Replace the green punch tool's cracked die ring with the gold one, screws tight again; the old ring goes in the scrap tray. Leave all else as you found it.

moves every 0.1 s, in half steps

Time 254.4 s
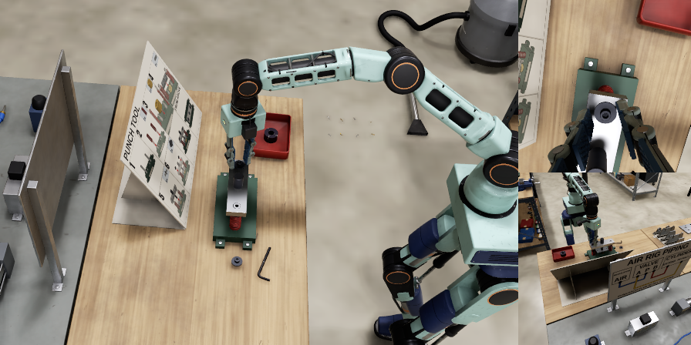C551 R514842540500600500588500548032e602763543

R502502500500394500500
R500502500500392502492
R500502500500392502500e501510520
R500502500500416500500
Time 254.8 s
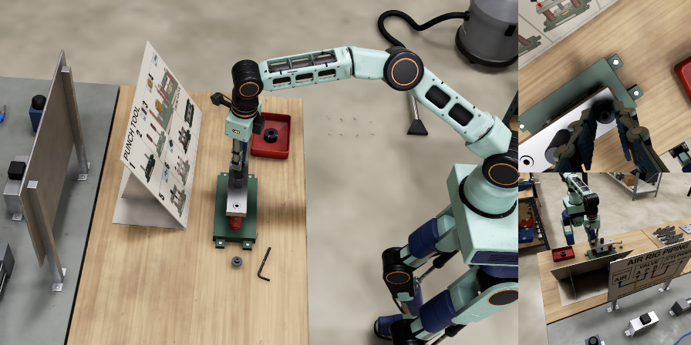C551 R514843540500600500528500596024e602764547

R500502500500460500500
hold
hold
R500500500500500500476
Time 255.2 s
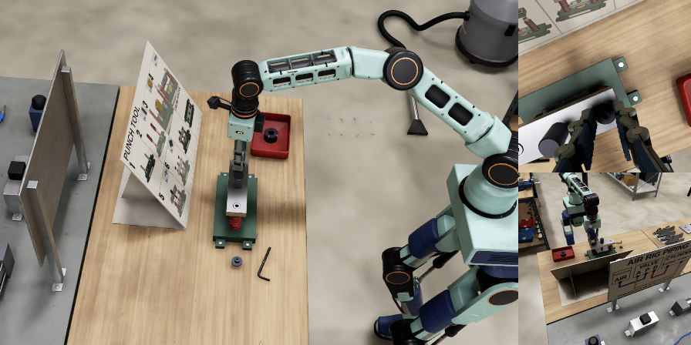C551 R514843540500600500518500598024e602765548

hold
hold
hold
R500500500
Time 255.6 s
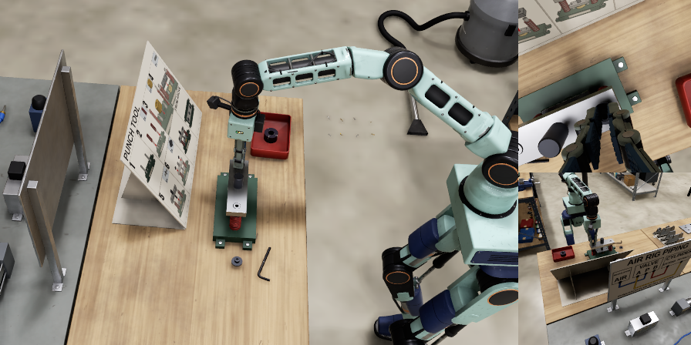C551 R514843540500600500518500598011e602765548

hold
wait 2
R500502500500546500500
R500502500500590500500
R500502500500606500500
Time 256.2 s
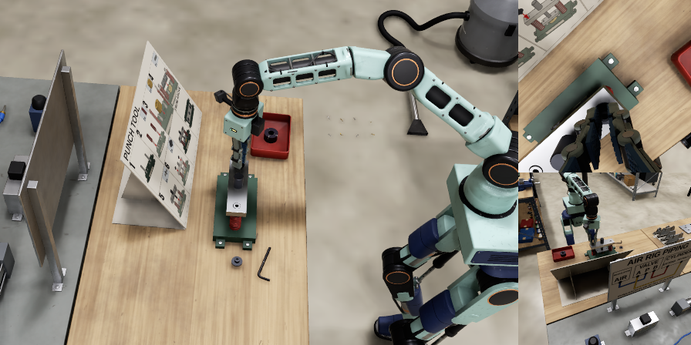C551 R514843540499600500557500582011e602764547

R500502500500608498500
R500502500500606498500
R500502500500608500500
R500502498500608500500
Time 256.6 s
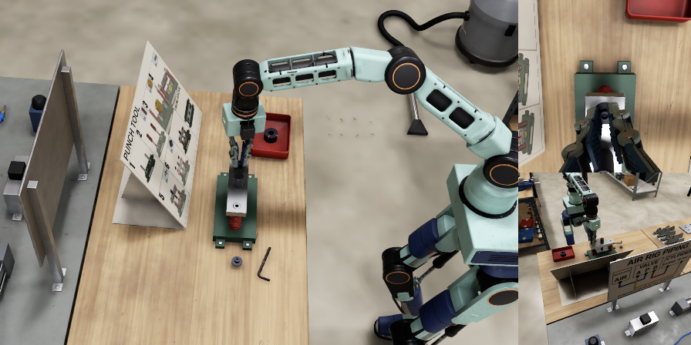C551 R515843540499600500599501515011e602762543

R500502498500606498500
R498502498500606498500
R498502498500608500500e498496490
R498502498500608500500
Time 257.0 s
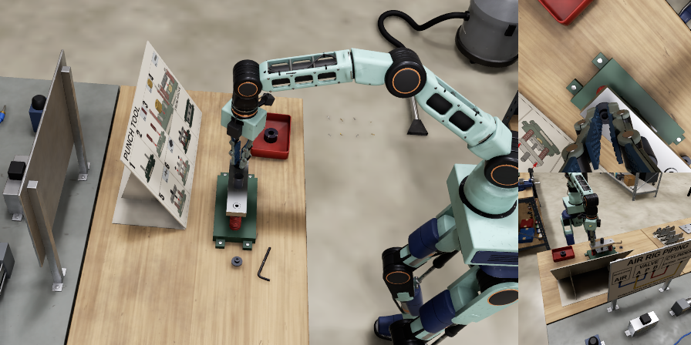C551 R515843540500600500579500439011e602761540

R498500500500608500500
R498500498500608500500
R498500500500606500500
R498500500500606500500
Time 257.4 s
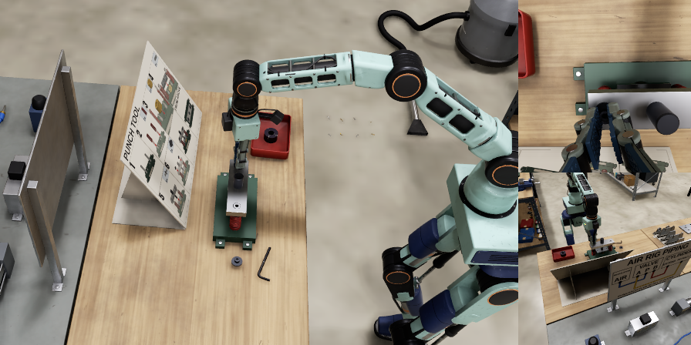C551 R515843540500600500511500401011e602760536

R498500500500608500500
R498500500500606500500
R498500500500606500500
R498500500500608500500
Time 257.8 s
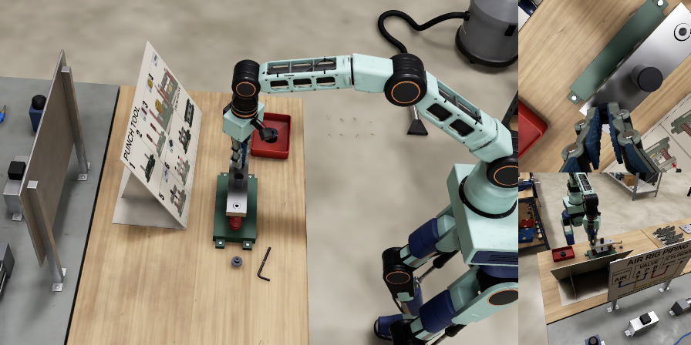C551 R515843540500600500436500423011e601760532

R498500500500606500500
R498500500500606500500
R498500500500608500500
R498500500500606500500
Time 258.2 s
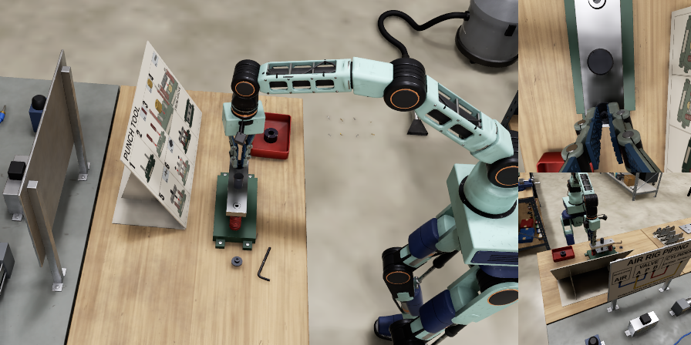C551 R515843540500600500400500493011e601759528

R498500500500606500500
R498500500500608500500
R498500500500600500500
R498500500500562500500
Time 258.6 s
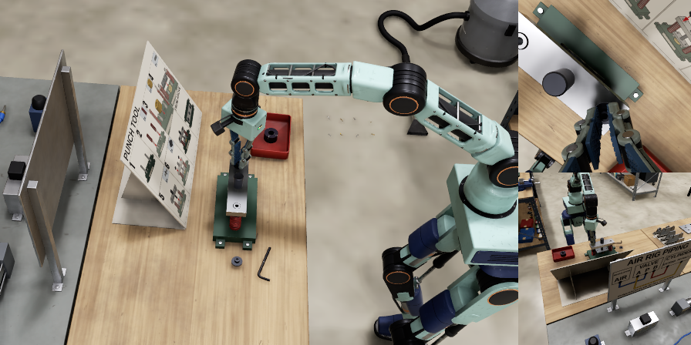C551 R515843540500600500421500562011e601760525

R498500500500522500500
R498500500500504500500
hold
R498500500500498500510
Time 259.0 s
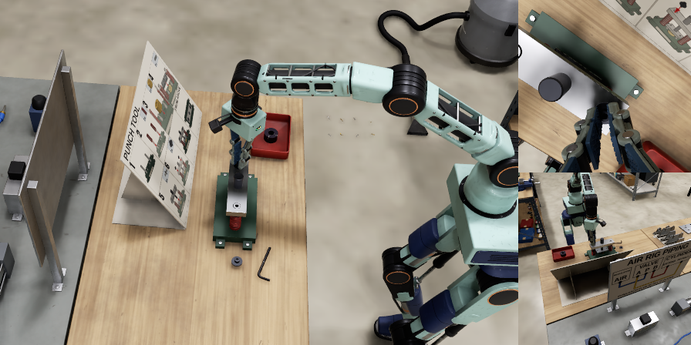C551 R515843540500600500425500566011e600760524

R498500500500498500509
hold
hold
R502500500500492500512
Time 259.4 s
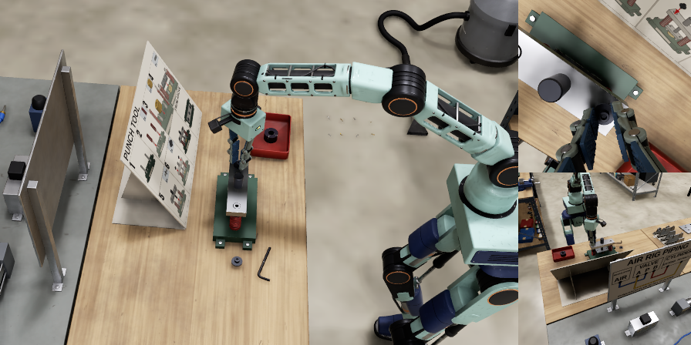C551 R514843540500600500424500565020e600760524

R502500500502456500500
R500498500502416502500
R500498500500396502500
R500498502500394500500
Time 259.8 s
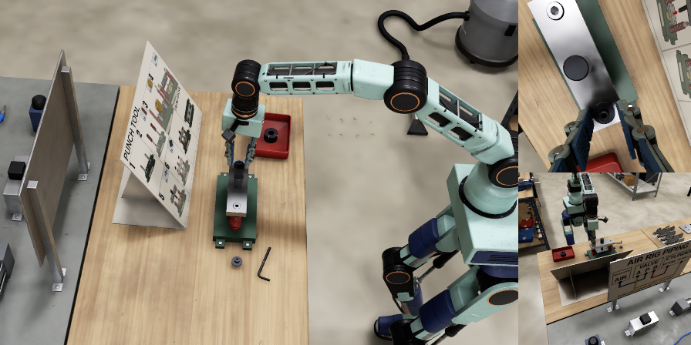C551 R515843540499600500400499508032e601759526

R500500500500392500500
R500500500500392500500
R500500500500392500500
R500500500500394500500e502504524
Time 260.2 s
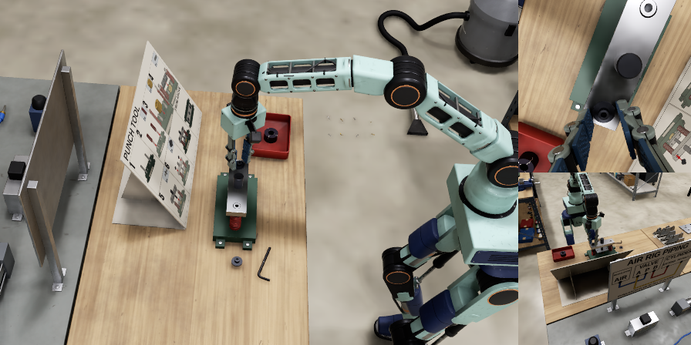C551 R514843540500600500425500433032e601759530

R500502500500394500500
R500500500500394502500
R500500500500392502500
R502500500502394500500
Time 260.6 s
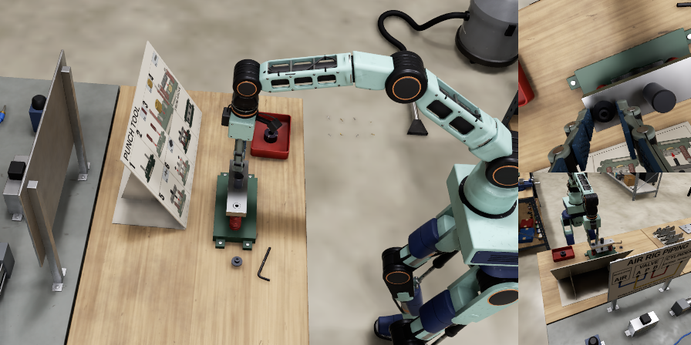C551 R515843540499600500496500400032e602759534

R500500500502394500500
R500500500500394500500
R500500502500394500500
R500500502500394500500
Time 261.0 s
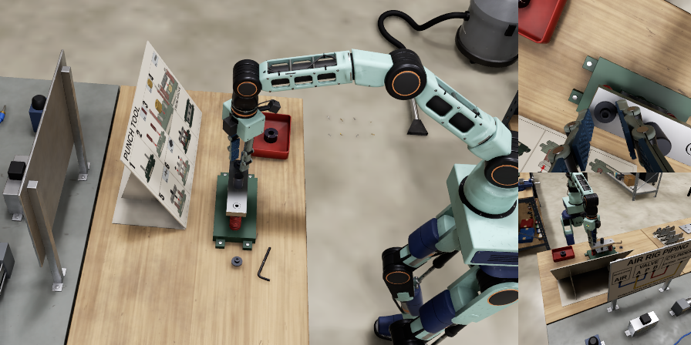C551 R514843540500600500569500428032e602761538

R500500498500394500500
R500500498500392500500
R500500500500394500500
R500502500500392502500
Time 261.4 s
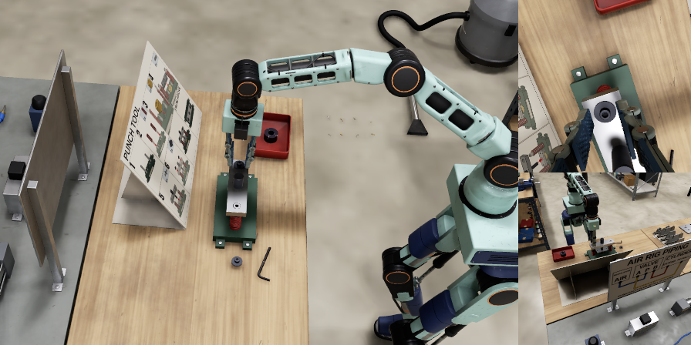C551 R514843540500600500600500500032e602762541

R500502500500394502500
R500500500500394500500
R500500502500394500500e499512520
R500502500500394500492
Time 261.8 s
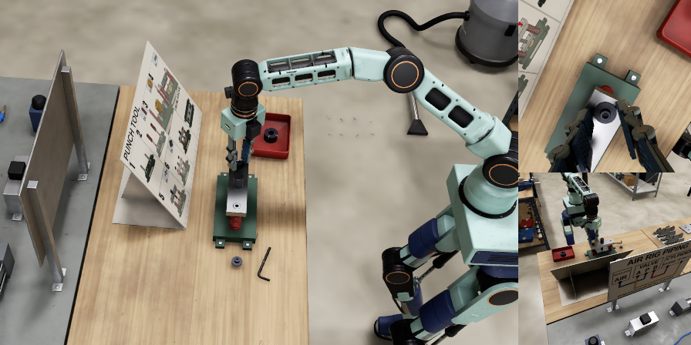C551 R514843540500600500569500572032e602764545

R500502500500394500500
R500502498500402502500
R500502500500438502500
R500500502500476500500
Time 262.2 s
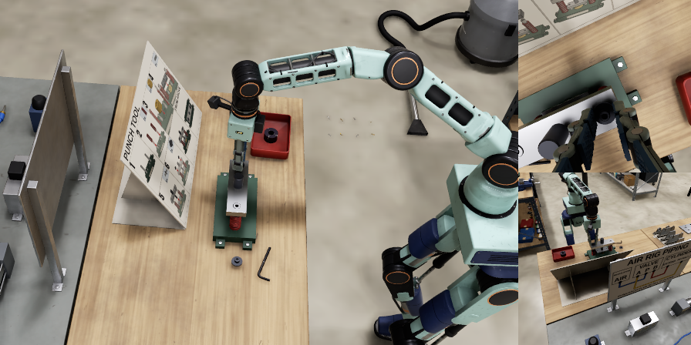C551 R514843540499600500519500598024e602765548

R500500500
R500500498500500500476
hold
hold
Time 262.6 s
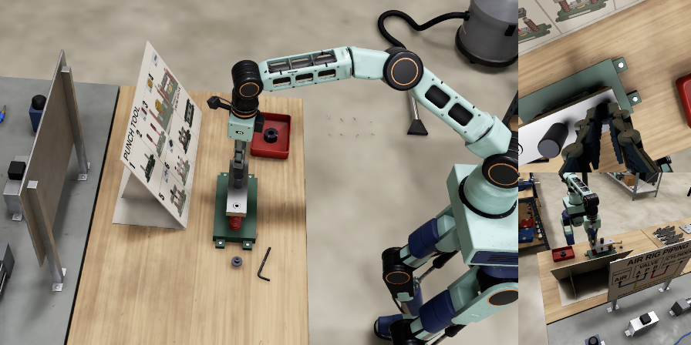C551 R514843540499600500518500598011e602765548

hold
hold
hold
R500502500500544500500
R500502500500588500500
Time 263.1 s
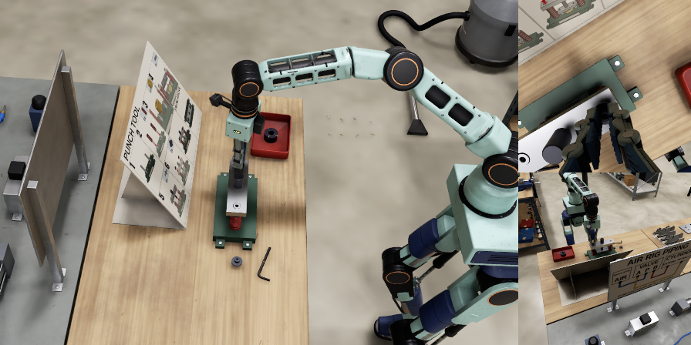C551 R514843540499600500540500592011e602765547

R500502500500604500500
R500502500500604498500
R500502500500604498500
R500502500500604500500e500494490
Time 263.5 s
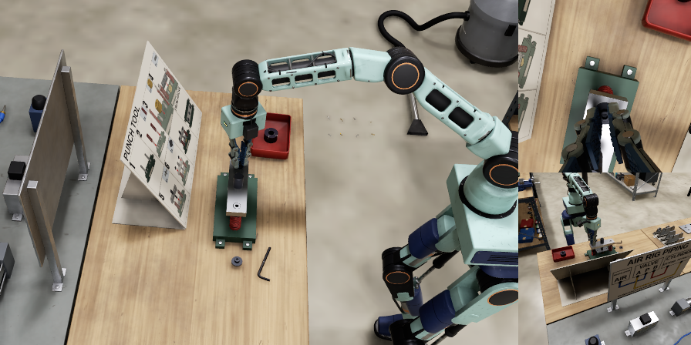C551 R515843540500600500593500536011e602763544

R500502498500604500500
R500502498500604498500
R500502498500604498500
R498502498500606500500
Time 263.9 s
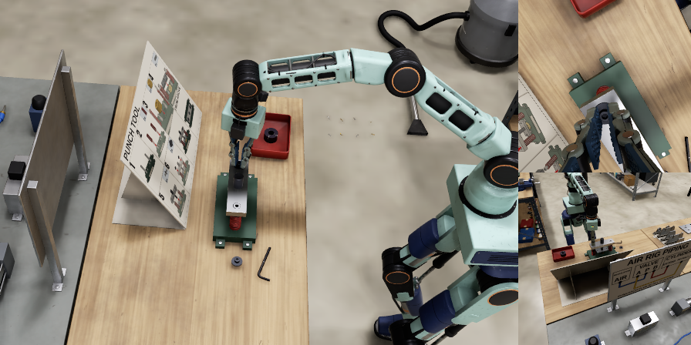C551 R515843540500600500592500460011e602762541

R498502498500606500500
R498502498500604500500
R498500500500604500500
R498500500500606500500
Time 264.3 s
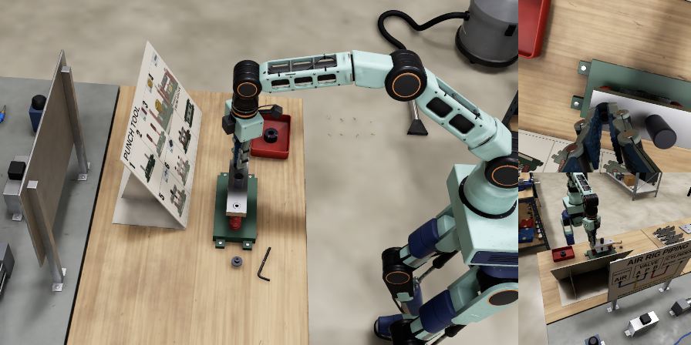C551 R515843540500600500536500407011e602760537

R498500500500606500500
R498500500500606500500
R498500500500606500500
R498500500500606500500
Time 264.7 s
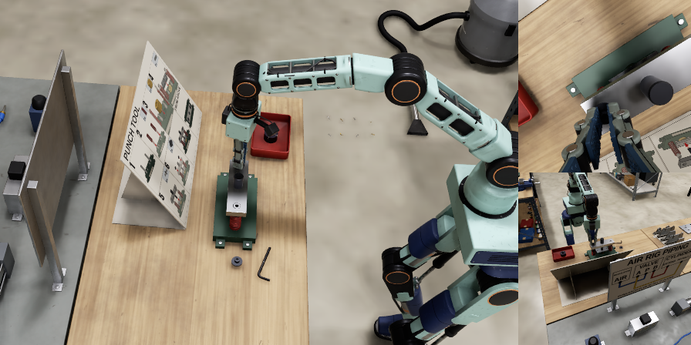C551 R515843540500600500458500409011e602760533

R498500500500604500500
R498500500500604500500
R498500500500606500500e498498490
R498500502500604500500
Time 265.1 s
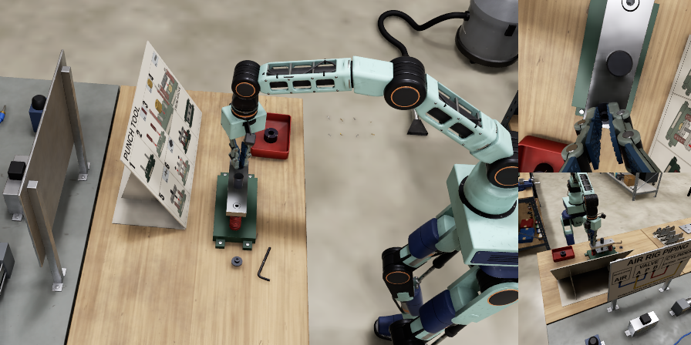C551 R515843540500600500406500465011e601760530

R498500502500604500500
R498500502500606500500
R498500502500604500500
R498500502500598500500
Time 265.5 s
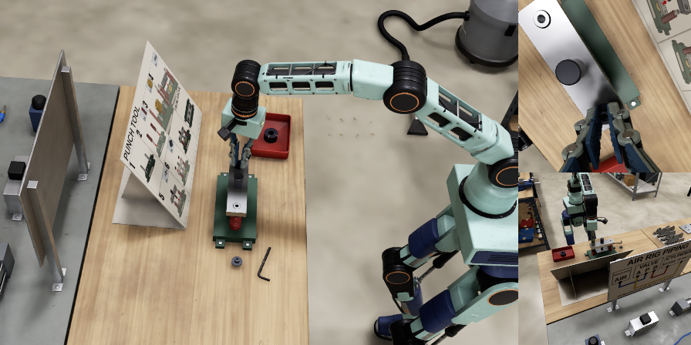C551 R515843540500600499409500541011e601760526

R498500502502562500500
R498502500502522500500
hold
hold
R498502500500500500516
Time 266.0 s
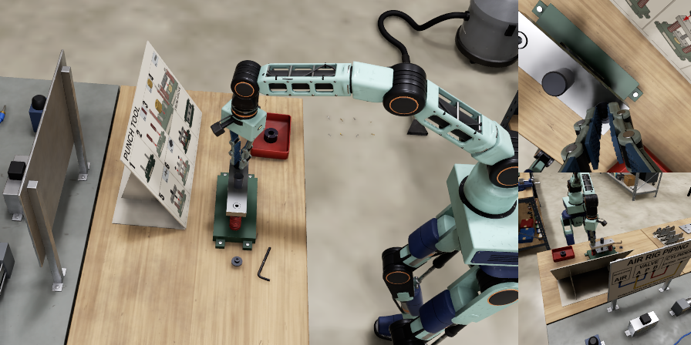C551 R515843540500600500418500557012e600760525

hold
hold
hold
hold
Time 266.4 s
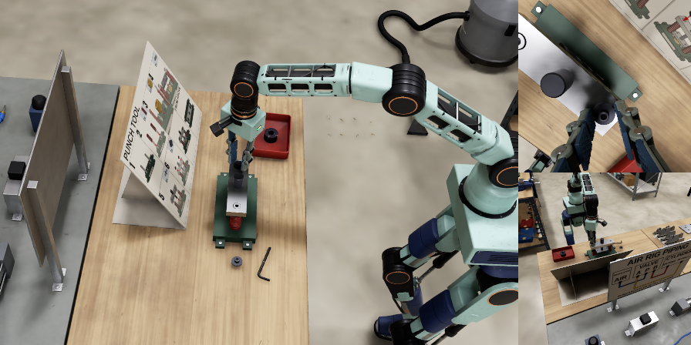C551 R514843540500600500418500557028e600760525

hold
R500474500
R501450494498494500500
R503436469498470498500
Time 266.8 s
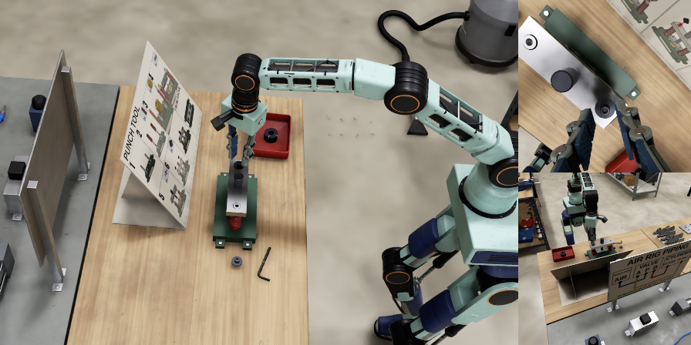C551 R515836539500600500415500553028e601759525

R503442443497440496500
R502462427495414497500
R504484424495398497500
R503496431495394497500
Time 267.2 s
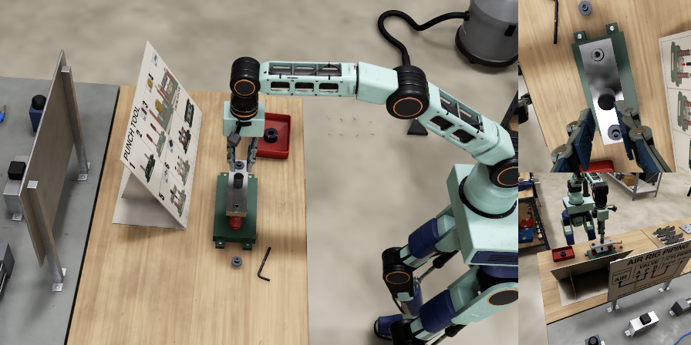C551 R515829524503600498401503490028e601759522

R501498433493392497500
R502500439492390499500
R503498443492390501500
R503498445492390503500
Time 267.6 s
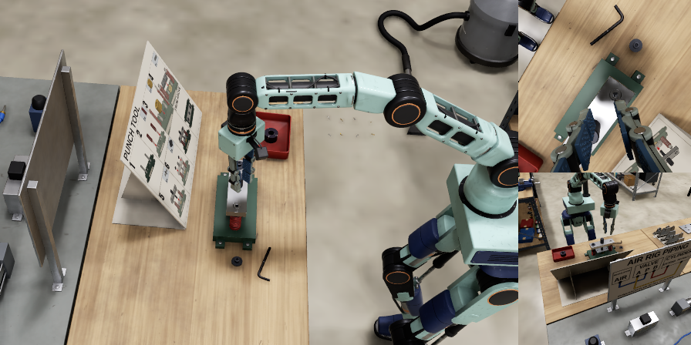C551 R515829510506600497441501420028e599762519

R501500445494392503500
R501498447495392505500
R501498447495392505500
R501498447495392505500
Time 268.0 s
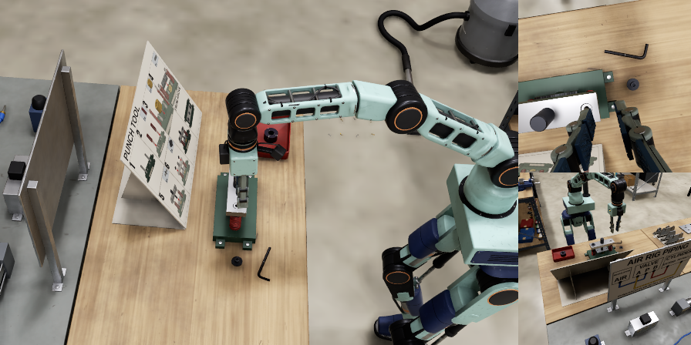C551 R515828499505600498518497402028e598764515

R501502447494390503500
R501506447497390505500
R502514449497390505500
R503526455497390505500
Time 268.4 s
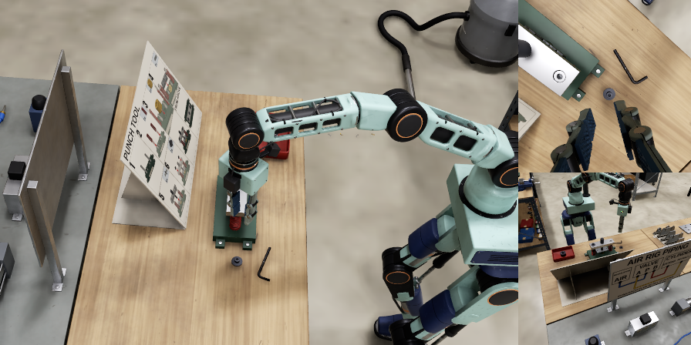C551 R516831487504600499585496447028e598766511

R500542464497392505500
R498554478499390504500
R498562490499390504500
R500570498498392502500
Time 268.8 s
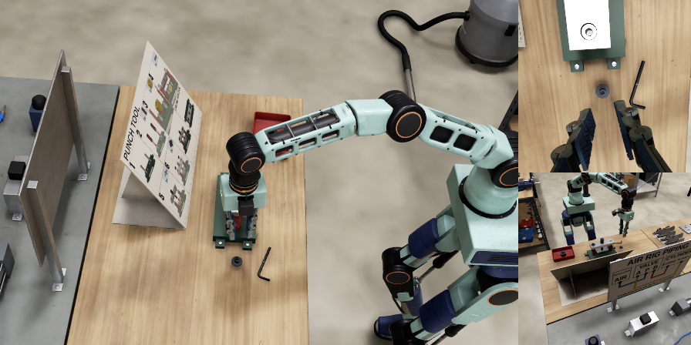C551 R515841483502600500599498517028e597766511

R500572500498394502500e490512528
R500570500496404503500
R500562500496422503500
R500552500498442502500
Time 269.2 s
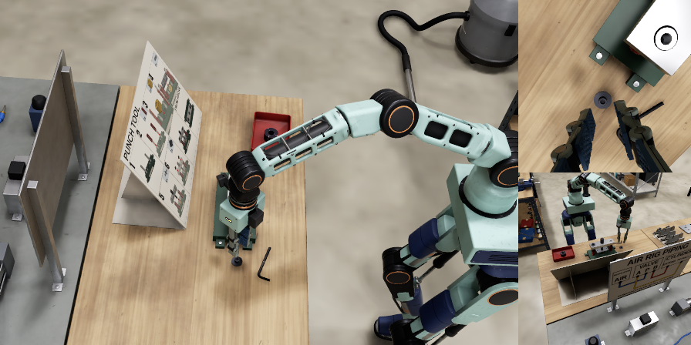C551 R516858483501600500560500580028e595770516

R500538498498458502500
R500520500500478502500
R500506500500494500500
hold
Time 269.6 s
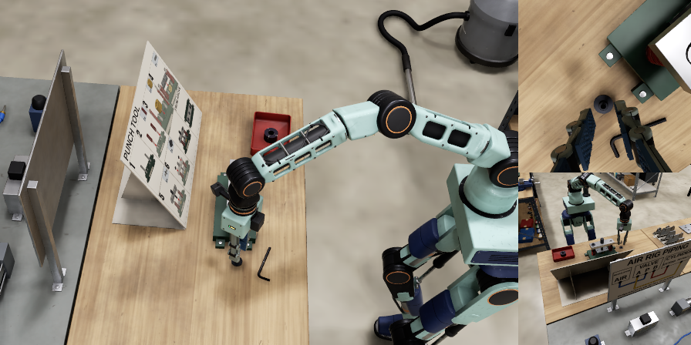C551 R515861483500600500547500588028e594772517

hold
R498512500500502500493
R498524498
R498528498500500502500
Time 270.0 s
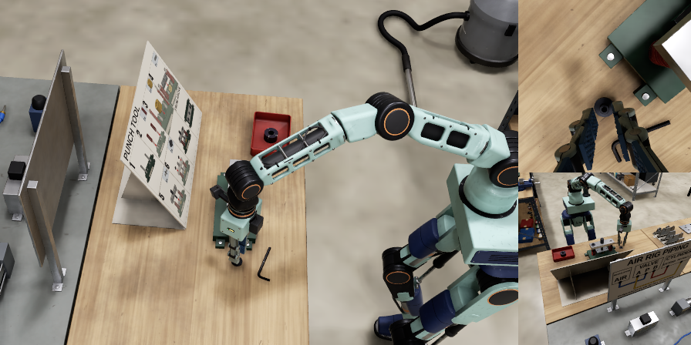C551 R515864483501600500548500588022e593773517

R500524498
R500520500
R500518500
R500510500
